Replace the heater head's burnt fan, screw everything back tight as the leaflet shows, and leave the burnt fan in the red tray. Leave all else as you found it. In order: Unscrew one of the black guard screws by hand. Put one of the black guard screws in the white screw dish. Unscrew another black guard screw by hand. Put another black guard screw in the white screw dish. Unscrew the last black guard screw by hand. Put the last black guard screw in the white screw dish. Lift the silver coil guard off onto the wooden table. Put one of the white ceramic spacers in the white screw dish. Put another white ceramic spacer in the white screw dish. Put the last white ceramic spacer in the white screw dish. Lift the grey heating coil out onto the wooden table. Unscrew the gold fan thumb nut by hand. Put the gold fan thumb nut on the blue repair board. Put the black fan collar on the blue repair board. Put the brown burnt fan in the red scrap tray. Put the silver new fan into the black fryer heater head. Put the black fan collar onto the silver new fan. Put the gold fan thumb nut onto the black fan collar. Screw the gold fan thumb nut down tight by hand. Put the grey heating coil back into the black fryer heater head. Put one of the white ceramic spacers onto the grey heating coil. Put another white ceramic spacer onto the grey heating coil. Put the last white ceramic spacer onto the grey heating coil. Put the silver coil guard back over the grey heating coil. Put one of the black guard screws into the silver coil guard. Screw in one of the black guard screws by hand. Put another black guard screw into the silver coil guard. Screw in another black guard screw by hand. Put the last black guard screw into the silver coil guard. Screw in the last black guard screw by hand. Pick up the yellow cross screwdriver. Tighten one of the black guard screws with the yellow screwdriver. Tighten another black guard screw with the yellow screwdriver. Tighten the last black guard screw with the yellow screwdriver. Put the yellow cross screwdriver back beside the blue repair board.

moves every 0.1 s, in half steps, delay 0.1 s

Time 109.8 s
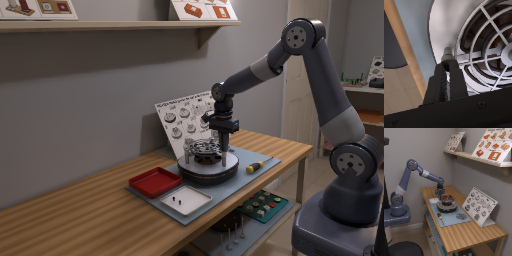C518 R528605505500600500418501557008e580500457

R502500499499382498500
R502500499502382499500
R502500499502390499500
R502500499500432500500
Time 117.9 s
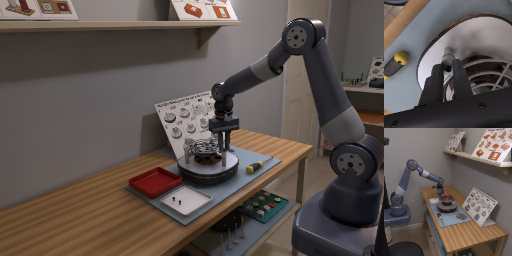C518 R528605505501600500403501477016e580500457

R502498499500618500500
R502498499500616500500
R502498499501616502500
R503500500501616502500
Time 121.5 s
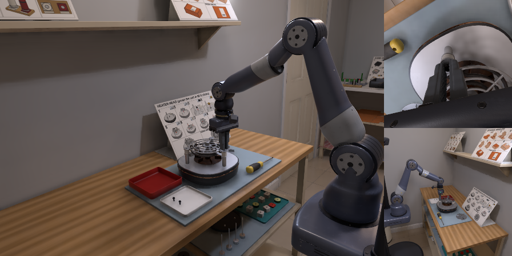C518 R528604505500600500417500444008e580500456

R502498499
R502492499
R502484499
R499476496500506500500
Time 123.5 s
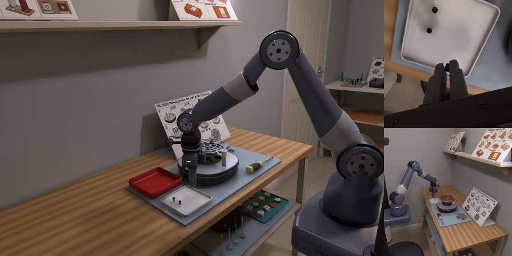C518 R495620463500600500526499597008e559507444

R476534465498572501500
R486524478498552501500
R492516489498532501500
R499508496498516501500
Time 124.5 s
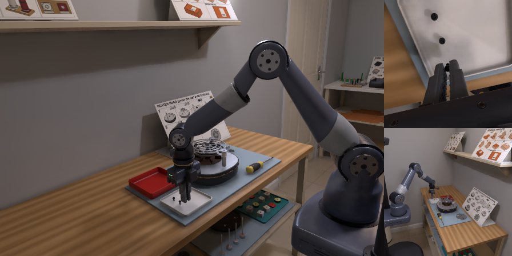C518 R490628456500600499571500571008e551513442

R502510503
R502510503
R503510500
R502510499
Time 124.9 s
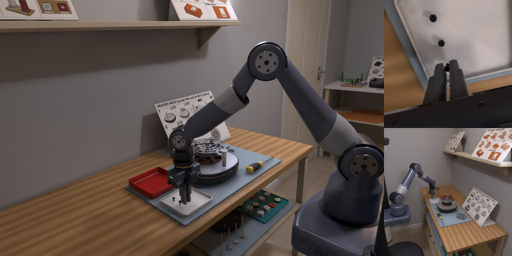C518 R490630456500600499571500571008e550514442

R503508500
R503506500
R503506500
R503506500
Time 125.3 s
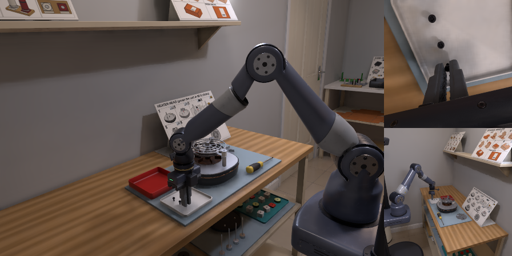C518 R490633456500600499571500571008e549515442

R503504500
R503502500
R503504500
R503498500
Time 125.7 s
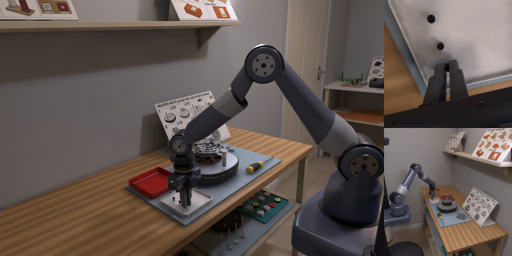C518 R490634456500600500571500571008e549516443

hold
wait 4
R500498500500500500510
hold
hold
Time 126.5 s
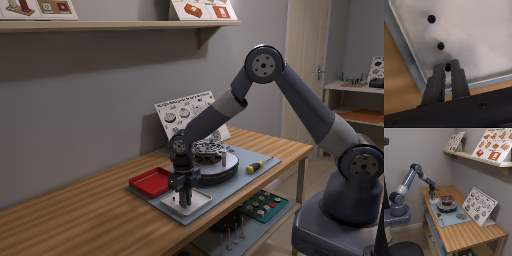C518 R490634456500600500571500571016e549516443

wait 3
R503492500
R504484502
R505470504
R506460508
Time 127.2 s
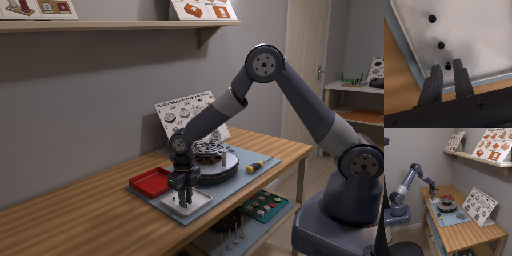C518 R490632456500600500571500571018e549515442

R510450520
R515440536501500502511
R522436556
R527436570
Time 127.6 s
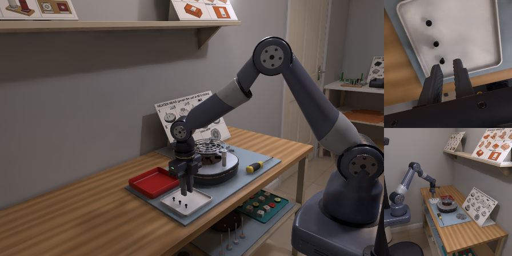C518 R491622461499600500571501571019e555510443

R530436580
R531438584502502499500
R533444588
R534448592
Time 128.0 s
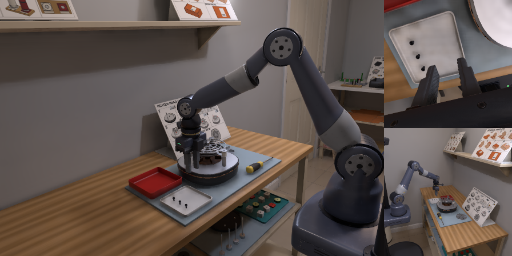C518 R497608477499600500571500570029e564505448

R536456595
R536464598
R537472600
R536476598
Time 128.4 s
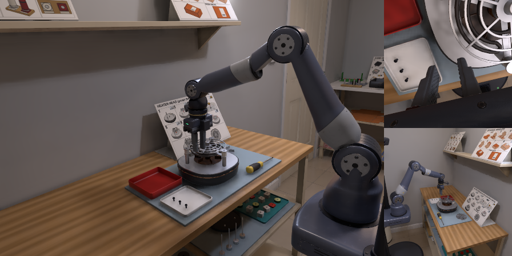C518 R504598498499600500571500570029e569505456

R531480584
R526484568502500499500
R520490550
R514492532
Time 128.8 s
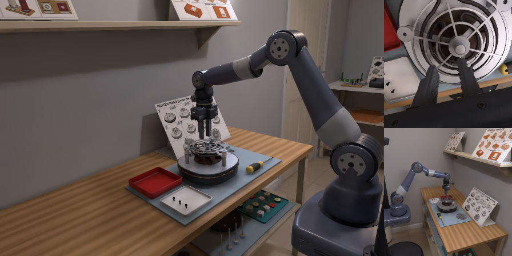C518 R510594517500600500571500570029e570508464

hold
R504498502
hold
hold
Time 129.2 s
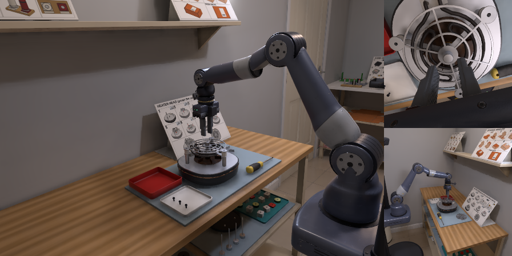C518 R512593522500600500571500570029e570508466

R502506499
R502514499
R502524499
R502532499
R503534498
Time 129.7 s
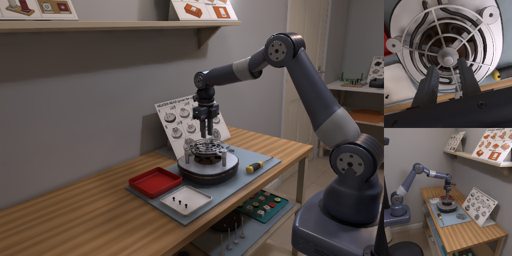C518 R512597522500600500571500570029e570509466

R503532498
R503524500
R503516500
hold
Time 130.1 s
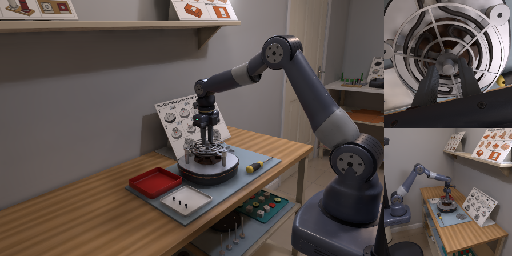C518 R512604521500600500571500570029e568511468

R502500499
R502498499500500500471
hold
hold
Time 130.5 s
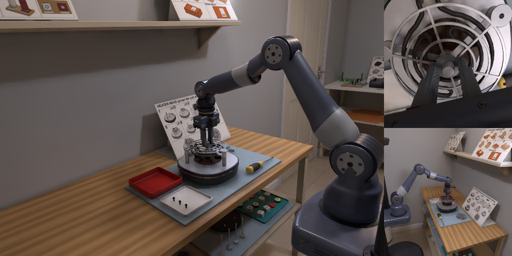C518 R512605521500600500571500570029e568511468

hold
hold
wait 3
R502492499
R503484500
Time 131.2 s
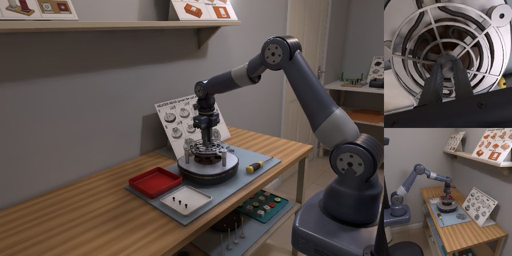C518 R512605521500600500571500570017e568511468

R508476504
R519472508
R534474519
R550480530
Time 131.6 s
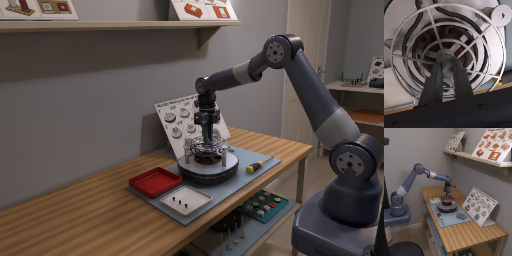C518 R513601523500600500571500570017e570510468

R570490543
R581500552
R588508557
R591512559
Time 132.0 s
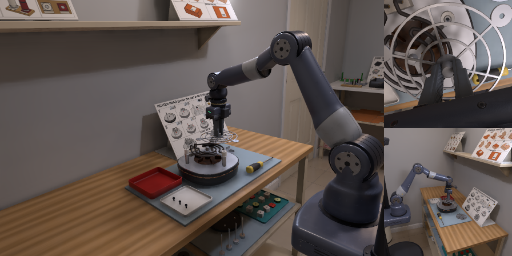C518 R527599532500600500571500570017e576508470

R590514557
R589518556
R588526554
R586532555
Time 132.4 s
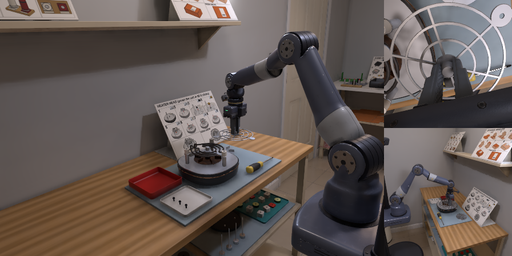C518 R547602545500600500571500570017e584509477

R586536555
R584538552
R585540554
R585542554
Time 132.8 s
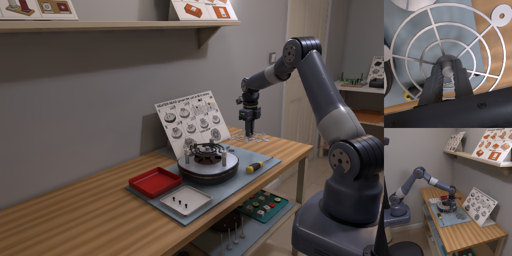C518 R565611557499600500571501570017e591513486

R585542554
R582540553
R581540552
R579542549
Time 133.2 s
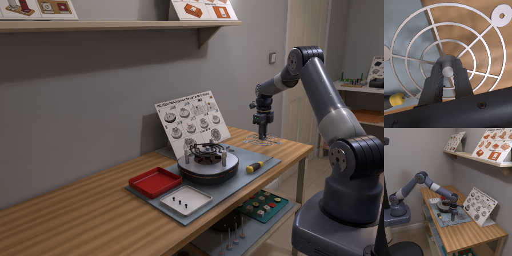C518 R583620569499600500571501570017e598522496

R568542541502500499500
R554540532
R536536521
R521530512
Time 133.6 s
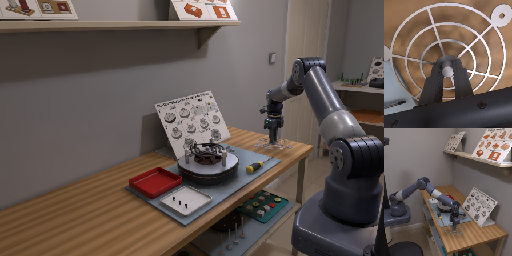C518 R598630579500600500571500570017e605532504

R509522506
R503514500
hold
R500500497
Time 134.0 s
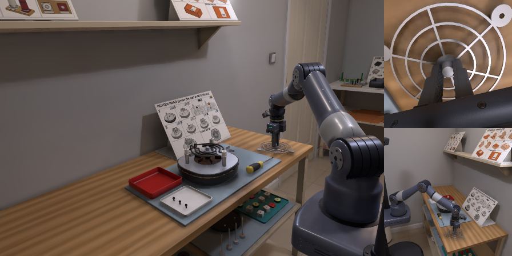C518 R601636581500600500571500570017e606536507

R500498497
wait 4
R498496497
hold
hold
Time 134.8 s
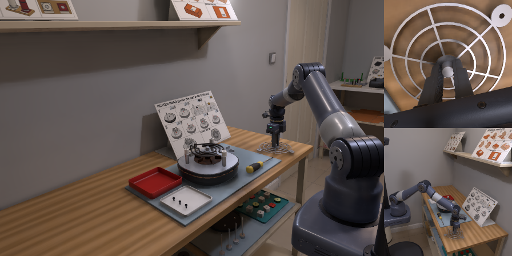C518 R601636581500600500571500570017e606536507

hold
R502498499
R502502499
R500506497
R500506497
R500506497
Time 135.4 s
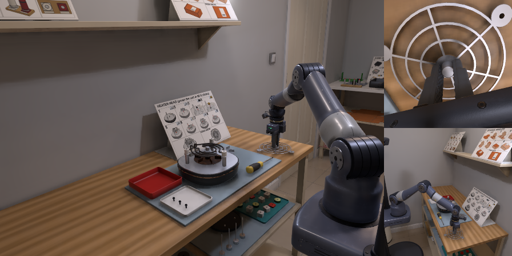C518 R601637581500600500571500570017e606536507

R502506499
R502506499
R500504497
R500498497
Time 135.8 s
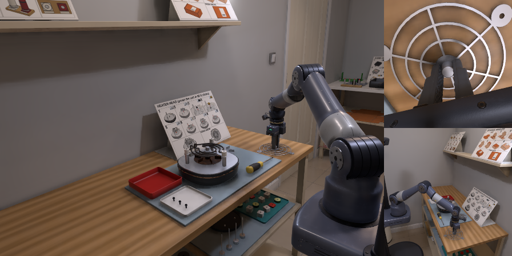C518 R601639581500600500571500570017e606537508

hold
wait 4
R499498498500500500512
hold
hold
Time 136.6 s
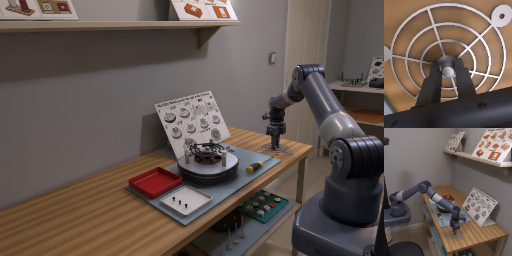C518 R601639581500600500571500570025e606537508

hold
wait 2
R502492499
R500484497
R499472496
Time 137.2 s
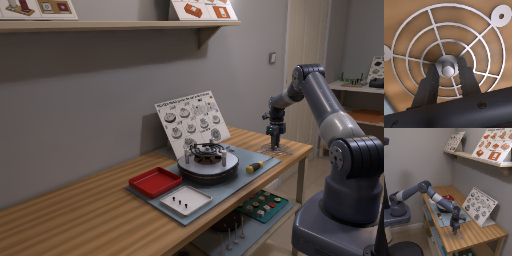C518 R601638581500600500571500570029e606537507

R494464492
R483458480
R470454467
R455456454
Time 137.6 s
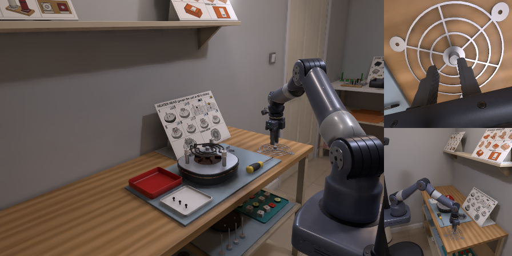C518 R598630578500600500571500570029e605532504

R444462442
R434466432
R431468427
R427468425
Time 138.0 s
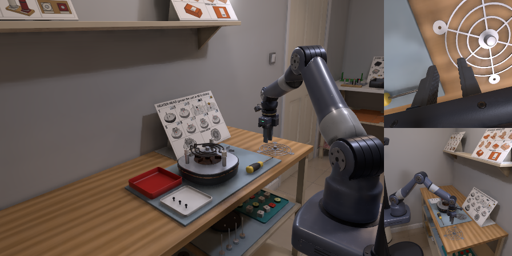C518 R586622565500600500571500570029e600520495

R429468425
R429468425
R429470425
R428470427
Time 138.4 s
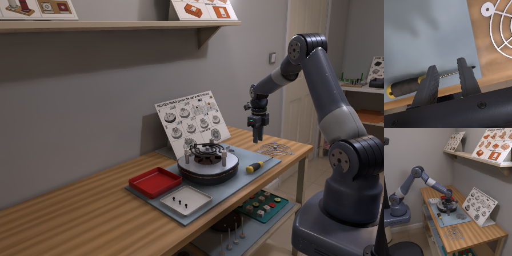C518 R570615549500600501571499570029e593510483

R427470425
R428468424
R429468425
R428470427
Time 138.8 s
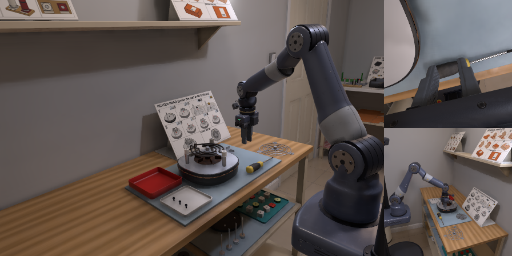C518 R554608532500600501571499570029e588504471

R428470427
R431470427
R432470429
R442474439
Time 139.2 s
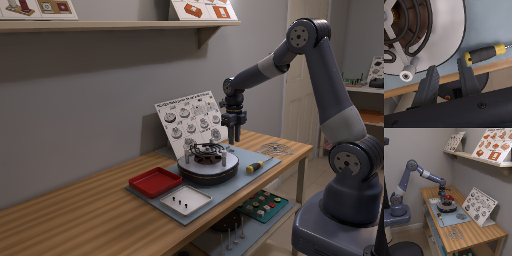C518 R538602516501600501571499570029e584500461

R452478449
R466486465
R479490478
R492494489
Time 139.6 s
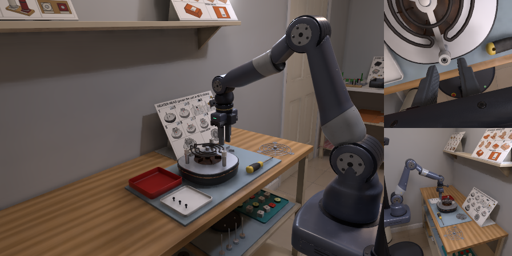C518 R528598506501600501571499570029e582499455

hold
hold
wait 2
R503500500
R504500502
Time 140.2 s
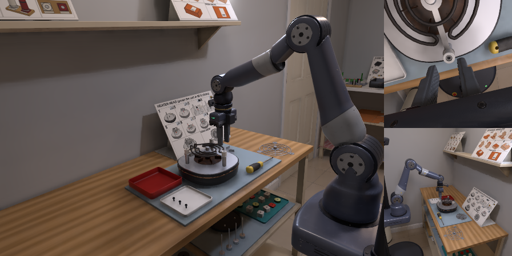C518 R527598505500600500571499570029e582498454

hold
R501500502
hold
hold
